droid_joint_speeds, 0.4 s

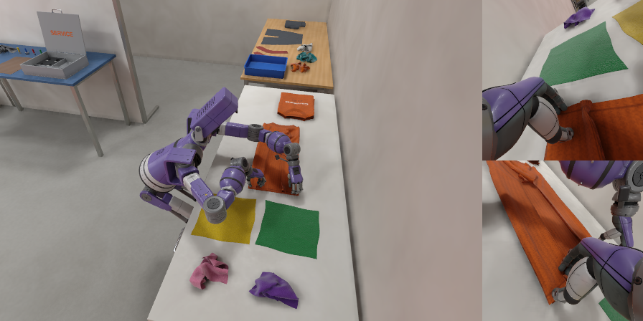R joints 128 55 -83 138 -115 72 -125, 450 -80 822, 0 0 -100, 85 53 0, 34, tips 15 22 124, 21 72 125, 4 72 125, -12 73 122. L joints 123 7 -71 57 88 -67 -22, 658 -83 821, 0 0 -100, -39 92 0, 35, tips 15 -22 124, 21 -71 126, 4 -72 125, -13 -72 122. Torso joints 222. Base. Camera 514 -1187 1956, -10 75 -66, 99 14 2

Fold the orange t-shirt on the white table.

[-0.02, 0.00, -0.01, 0.00, -0.03, -0.01, 0.00, 0.64, 0.002, -0.002, 0.000, 0.000, 0.000, 0.000, 0.000, 0.000, 0.000, 0.000, 0.000, 0.000, -0.02, 0.00, 0.00, 0.00, -0.01, 0.01, 0.00, 0.64, 0.000, 0.000, 0.000, 0.000, 0.000, 0.000, 0.000, 0.000, 0.000, 0.000, 0.000, 0.000, 0.000, 0.000, 0.000, 0.000]
